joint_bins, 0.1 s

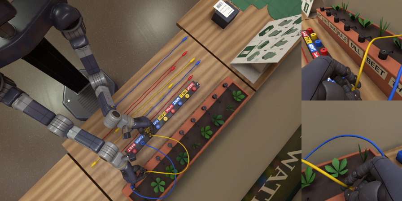R joints -11 71 -14 36 -7 -59 77, 792 -33 990, 42 46 -79, 75 -66 1, 0, tips 17 45 122, 28 52 126, 4 41 118, -10 42 58, -22 41 52. L joints -24 48 5 68 -44 -81 100, 681 114 936, 60 -16 -78, -27 -96 -1, 1, tips 18 -43 123, 26 -57 126, 1 -59 126, -10 -42 58, -22 -41 53. Torso joints 533. Base. Camera 690 94 1932, -13 16 -98, 71 70 2

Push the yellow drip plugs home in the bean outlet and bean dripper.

129 129 129 133 129 123 126 0 126 113 134 130 137 131 128 136 131 128 127 130 127 129 130 127 130 128 133 128 123 124 0 126 142 134 130 119 131 129 121 131 128 128 129 128 128 128 128 128 128 128
